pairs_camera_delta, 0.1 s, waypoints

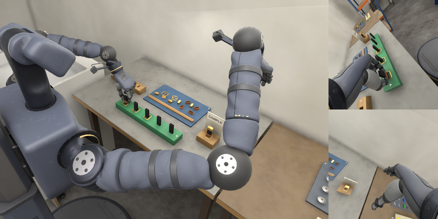R 266 -74 810, -3 75 66, 73 -43 53, 96, tips 15 -12 123, 21 106 124, 4 106 125, -13 107 122, -28 104 102. L -183 -46 1178, -4 75 66, -78 -43 45, 8, tips 15 -31 124, 15 -65 125, 7 -45 63, -10 -43 56, -22 -42 51. Base. Camera 802, 3 -75 -66

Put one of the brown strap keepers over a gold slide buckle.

R: position x=+0 y=-1 z=+0 | L: position x=+0 y=+3 z=+3 rotation rx=+0.0 ry=+0.3 rz=+0.1 grip=-8 thumb thumb_x=+1 thumb_y=-9 thumb_z=-3 index index_x=+1 index_y=+8 index_z=-3 middle middle_x=+0 middle_y=+0 middle_z=+0 ring ring_x=+0 ring_y=+1 ring_z=+0 little little_x=+0 little_y=+0 little_z=+0 | base forward=+0 left=+0 turn_left=+0.0
